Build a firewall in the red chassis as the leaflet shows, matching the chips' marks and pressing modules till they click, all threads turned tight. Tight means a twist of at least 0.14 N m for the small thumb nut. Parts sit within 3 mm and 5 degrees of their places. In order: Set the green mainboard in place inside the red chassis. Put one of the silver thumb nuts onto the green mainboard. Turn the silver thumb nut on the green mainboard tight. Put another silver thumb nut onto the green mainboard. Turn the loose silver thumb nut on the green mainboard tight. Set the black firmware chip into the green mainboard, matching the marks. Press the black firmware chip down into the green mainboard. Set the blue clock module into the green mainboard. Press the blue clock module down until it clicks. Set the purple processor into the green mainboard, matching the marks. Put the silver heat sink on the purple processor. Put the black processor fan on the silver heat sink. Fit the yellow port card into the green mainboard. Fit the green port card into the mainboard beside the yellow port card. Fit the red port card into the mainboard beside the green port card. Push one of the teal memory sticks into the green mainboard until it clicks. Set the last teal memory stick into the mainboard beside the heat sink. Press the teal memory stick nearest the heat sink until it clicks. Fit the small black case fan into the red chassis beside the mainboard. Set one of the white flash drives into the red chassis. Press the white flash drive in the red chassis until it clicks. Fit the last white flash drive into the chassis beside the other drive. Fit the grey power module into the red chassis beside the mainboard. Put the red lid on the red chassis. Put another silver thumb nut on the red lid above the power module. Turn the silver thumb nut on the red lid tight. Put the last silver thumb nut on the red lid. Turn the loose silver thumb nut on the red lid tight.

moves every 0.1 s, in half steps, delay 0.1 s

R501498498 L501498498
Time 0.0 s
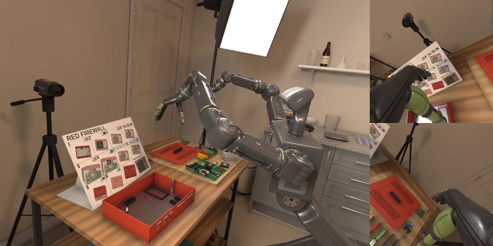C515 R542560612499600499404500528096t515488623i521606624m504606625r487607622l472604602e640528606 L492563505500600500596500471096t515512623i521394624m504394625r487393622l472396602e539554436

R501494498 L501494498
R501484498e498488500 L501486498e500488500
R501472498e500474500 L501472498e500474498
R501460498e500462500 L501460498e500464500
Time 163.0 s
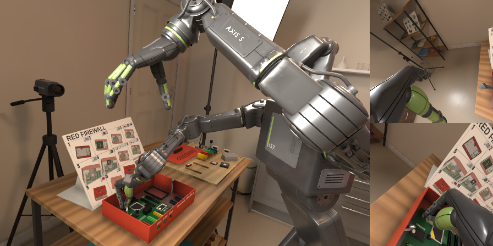C515 R459628430501600500404501529000t514541625i523547624m506550625r490541563l479540557e514563495 L480522370500600500597500524096t515512623i521394624m504394625r487393622l472396602e556513334

R502498504497390500500t502503499i501503500m500500499r500500499l500500499
R500496503496398502500r500500501l501500501e506472555
R499494501496416502500t501503499r500500503l501499502
R497494503499432501500m500499500
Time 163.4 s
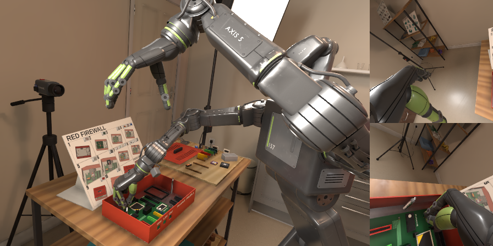C515 R460628431501600500412501453000t514541625i523547625m506551625r490541562l479540556e516558509 L479522370500600500597500524096t515512623i521394624m504394625r487393622l472396602e556513334

R499496501499440501500r500500501l500500501
R497496500499442501500
R497498500499442501500
R500498500499442501500
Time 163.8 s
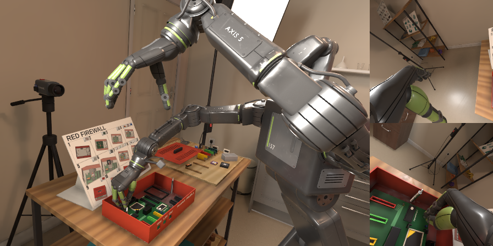C515 R459628431500600500441500419000t514541625i523547625m506551625r490541564l479539558e516558509 L479522370500600500597500524096t515512623i521394624m504394625r487393622l472396602e556513334

R500496500499442501500t501503499
R501496499500436500500i501503501e501546457
R501498499500428500500e498550432
R501502501500424500500
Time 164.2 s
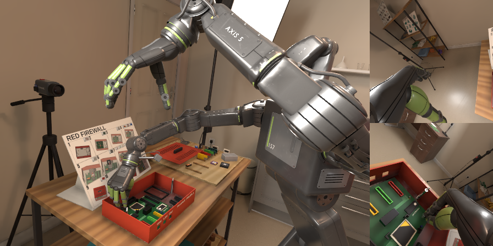C515 R458628431501600499483499401000t514541625i523548625m506551625r490541564l479539558e516566501 L479522370500600500597500524096t515512623i521394624m504394625r487393622l472396602e556513334

R503504500499442501500m500498499
R504508498499472501500
R504510501501514501500i500501500
R503510503503552500500t501506498i500501500
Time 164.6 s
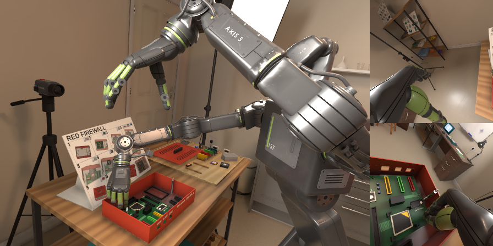C515 R458629430501600498515498401000t514540625i524548625m506549624r490541564l479539558e515567493 L480522369500600500597500524096t515512623i521394624m504394625r487393622l472396602e556513334

R504510504503572500500t501509497i500500499m500498499r500500499l500500499
R506510505501574499500t502510497m499497499r500500497l500500498
R506510505501568499500t503513495i499496498m499494498e507482548
R507510504501564499500t503513496i499495498r500500497l501501498e501472531
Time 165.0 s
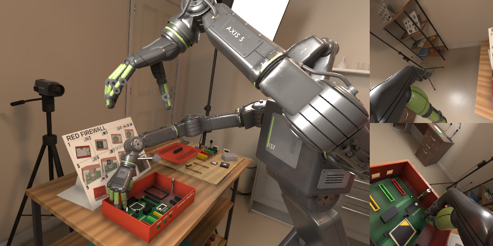C515 R458629430500600498466499406000t513541624i523546624m506550624r490541562l479540556e518566506 L480522370500600500597500524096t515512623i521394624m504394625r487393622l472396602e556513335

R507510504501564499500r499500497l501501498e501472523
R510510504501564499500l501501498e499486510
R510510504501562499500r500501497l500500498
R510510501499564499500l500500498
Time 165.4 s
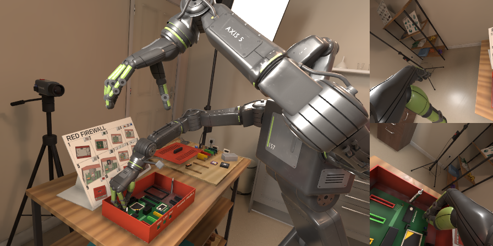C515 R458629431500600499427500431000t513542624i524545624m506550624r490541559l479541554e517562509 L479522370500600500597500524096t515512623i521394624m504394625r487393622l472396602e556513334

R510510501499568499500r500501498
R510510498501584499500l500501498
R508510497501600499500t502506499i499503501m500498500r499501500l500501500e492526438
R508510497500610500500t503513496i498497499m500495498e490524417
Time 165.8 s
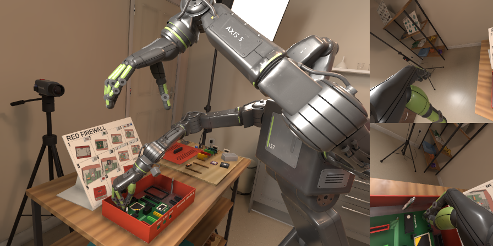C515 R458629431500600499402500481000t513542624i524545624m506550624r490542557l478541552e517566502 L480522370500600500597500524096t515512623i521394624m504394625r487393622l472396602e556513335

R507510496500614500500r500501500e492524397
R508510494501616499500t503513495e499520384
R507508493500616500500l500500499
R505508491500598500500r500500499
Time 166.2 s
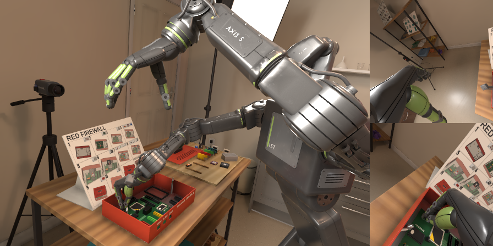C515 R459629431500600499421501562000t513542625i523546624m506550624r490543557l478541552e516570479 L480522370500600500597500524096t515512623i521394624m504394625r487393622l472396602e556513335

R504508493500578500500
R501508496500570500500
R503504497499554501500t502506498i499500500m500498500e514480417
R503496497500528503500t503512496i499498499m499494498r500500501l501500501
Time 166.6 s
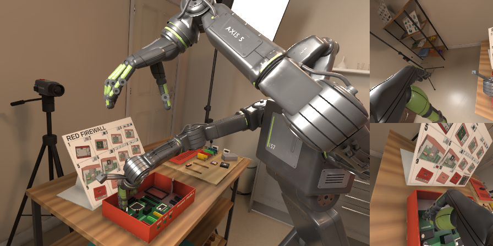C515 R459629430502600499468501595000t513542624i523546624m507550624r490543556l478541551e519567460 L480522370500600500597500524096t515512623i521394624m504394625r487393622l472396602e556513335

R501492499500494503500t502507498i500501500m499497499r500499502l501499502
R501494499499460504500t502508497m499496498r500499503e484506559
R503494506497438503500t502508497i499499499
R504496507499424501500t502510497i499497499m500495498r499500500
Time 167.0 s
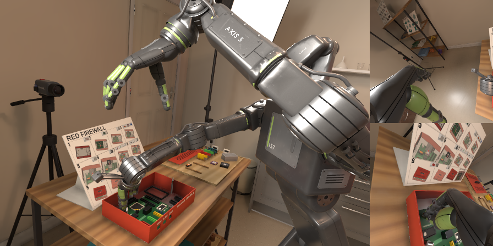C515 R459628429500600499456501590000t514543624i524548625m506551625r490542559l479541553e516568470 L479522369500600500597500524096t515512623i521394624m504394625r487393622l472396602e556513334

R503498506499408501500t503511496i499496498m500494497r500501498l500501499
R503498503499394501500
R502496504499388501500t502508497i499498499m500495498r500501498l500501498
R502498504499386501500t501503499i499500500m500498499r500500499l500500499e505480600
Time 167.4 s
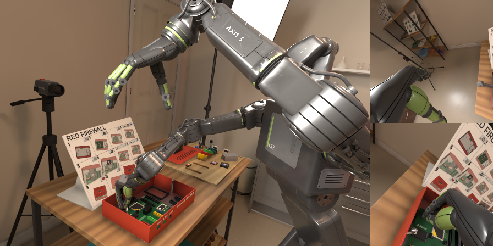C515 R459628430500600499408500539000t514543624i524548625m507551625r490543557l478541552e515567493 L480522370500600500597500524096t515512623i521394624m504394625r487393622l472396602e556513334

R502498504497386500500t502503499i500501500m499498499r500499501l501499501
R500498503497402500500t502503499m499499499r500499503l501499503
R499504501499444501500i500499500m499498499
R499510499499494501500i500499500
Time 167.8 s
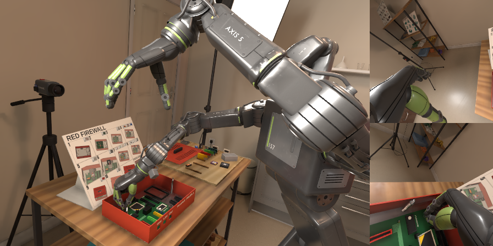C515 R460628431500600500406500466000t514542624i524550625m506551625r490542559l479540553e517564507 L480522370500600500597500524096t515512623i521394624m504394625r487393622l472396602e556513334

R501512499499552499500r500500501e496514469
R501510499500592497500t502504498m500499500e491522434
R500510497501610499500e490526408
R501510496501616499500e495526391
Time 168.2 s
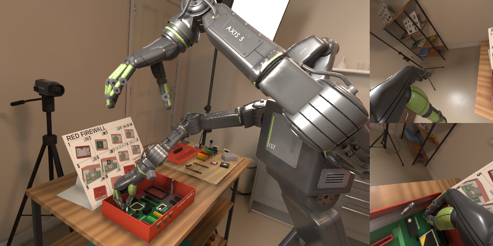C515 R459629430500600499400500507000t514542624i523547624m506551625r490542560l479540554e516567496 L480522370500600500597500524096t515512623i521394624m504394625r487393622l472396602e556513335

R503510497501618499500t502504499i501502501e500518380
R504510496501612499500e505508374
R506510497500596500500i501503501e510502389
R504510496500578500500i501500500m500498500
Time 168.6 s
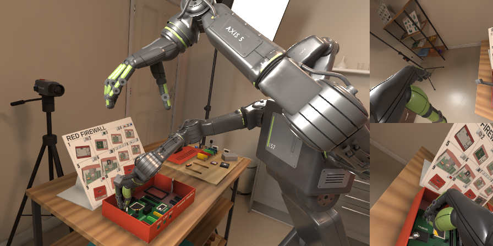C515 R459629430500600499437501578000t514541624i524547624m506551625r490542560l479540554e516568473 L480522370500600500597500524096t515512623i521394624m504394625r487393622l472396602e556513335

R503510497501570499500t502506498i500499500m500497499l500500501
R504510498500550500500t502511496i499496499m500494498r500500499l500500499
Rt502512496r500501497l500501498
R506510500i499499499
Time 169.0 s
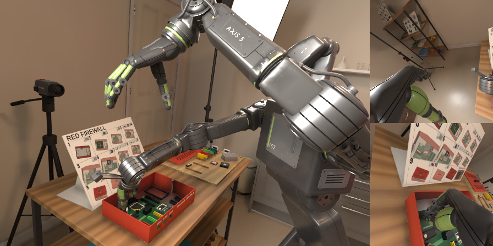C515 R459629430500600500474500597000t514542624i524546624m506550624r490542560l478540554e519567459 L480522369500600500597500524096t515512623i521394624m504394625r487393622l472396602e556513335

Rr500501497l500501498
R506510500499502499500m500496499
Rt503512496i498496498m500495498l500500499
R506502497t503509497i499499499m500498499r500500501l500499500
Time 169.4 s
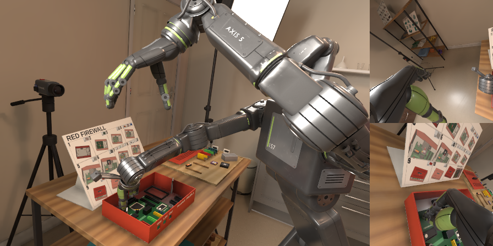C515 R459629430500600499474501597000t513542624i523546624m506549624r490543557l478542552e519567459 L480522370500600500597500524096t515512623i521394624m504394625r487393622l472396602e556513335

R506492497t502498500i502510503m500507501l501498503
R503488500501480501500t502489500i502514501m500514501r500498507l501498506e490494531
R502488507503448503500t502486501i501518502m500515501r500499504l500499504
R502494510504428504500i500514500
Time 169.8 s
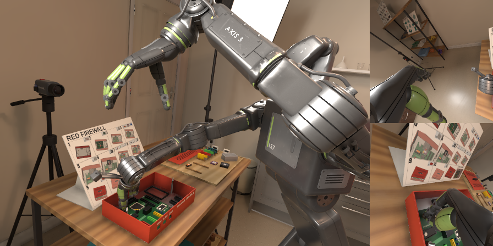C515 R459628429500600501463500593005t515537624i524554626m506559625r490541561l479539556e516566467 L479522369500600500597500524096t515512623i521394624m504394625r487393622l472396602e556513334

R504496507503416506500t500494500i500509500r500500502l500500502
R504496501503408506500e489492597
R504498501503406506500
R503498500502406507500r500500502l501500502
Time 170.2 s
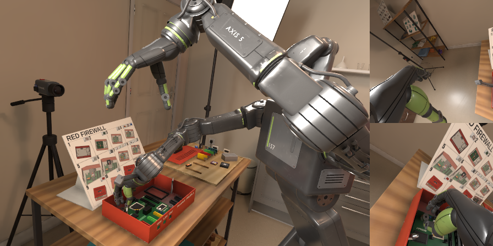C515 R459627430495600502415494552023t515528624i524565626m506566626r490541564l478539558e514565488 L480522370500600500597500524096t515512623i521394624m504394625r487393622l472396602e556513334

R503498500500406508500e506480590
R501498501497406509500
R501496501496406507500r500499501
R501498501496418507500
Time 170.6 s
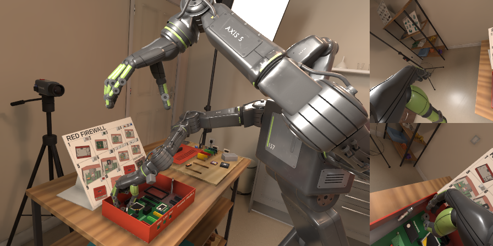C515 R459628431489599498402489484023t515528624i524565626m506566626r490541565l479539560e517561507 L479522370500600500597500524096t515512623i521394624m504394625r487393622l472396602e556513334

R500506500497452506500e507488528
R500516500
R500518497
R501516499
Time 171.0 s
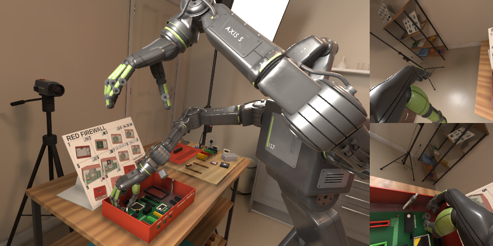C515 R458630431488599493411486456023t515528624i524565626m506566626r490540566l479539560e518561511 L479522370500600500597500524096t515512623i521394624m504394625r487393622l472396602e556513334

hold
R503500500
hold
hold
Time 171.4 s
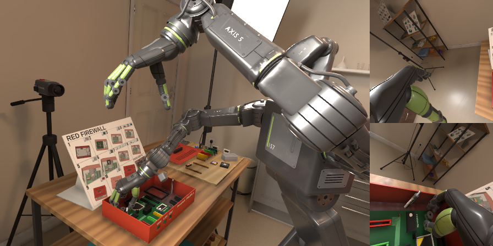C515 R458632431487599493411486456023t515528624i524565626m506566626r490540566l479539560e518562510 L479522370500600500597500524096t515512623i521394624m504394625r487393622l472396602e556513334

Rt500504500i500494500m500494500
hold
Rt500504500i500494500m500494500
Rt500504500m500494499
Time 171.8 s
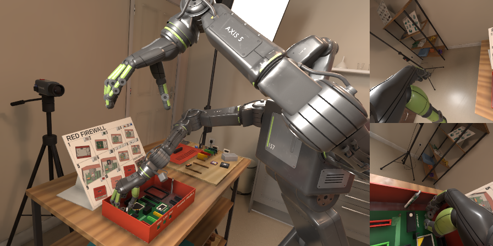C515 R458632430487599493411486456014t515531624i524561626m506561626r490540566l479539560e518562510 L479522370500600500597500524096t515512623i521394624m504394625r487393622l472396602e556513334

Rt500501500i499497499m500498499
Rt501510497i498493497m499494497r500500499l500500499
Rt502519493i498489496m499491495r500500497l500500497
Rt502525490i498486495m499488494
R501498501500514500500t502523491r500500497
R500498497500554500500i497486495m500488495r500500497l501501497
R498498496503592500500e489532424
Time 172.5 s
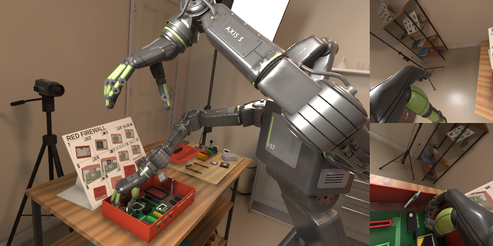C515 R458632431487599494407486465010t515534624i525559625m506559625r491540562l479539557e518565507 L480522370500600500597500524096t515512623i521394624m504394625r487393622l472396602e556513334

R498496496501610501500t504523491r500500497
R499496499501614501500t507523491r500500497l500500498e491530377
R497496500501614501500
R499496501503606500500t512524491i497491496m499487494r499501497l500500498
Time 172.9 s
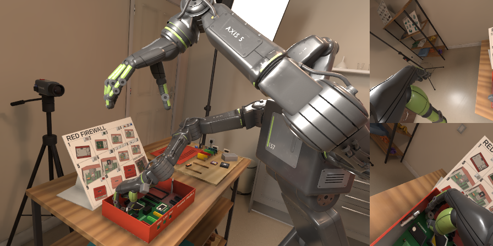C515 R458632430488599505410487541009t508533623i524556625m507560625r491540559l479540554e516571484 L479522369500600500597500524096t515512623i521394624m504394625r487393622l472396602e556513334

R501496501503584500500
R503498506503564500500t514524490i498493497m498485492l500501498
R503496506501554501500
R504496504500550500500t515524491m498484492r500502499l500501499
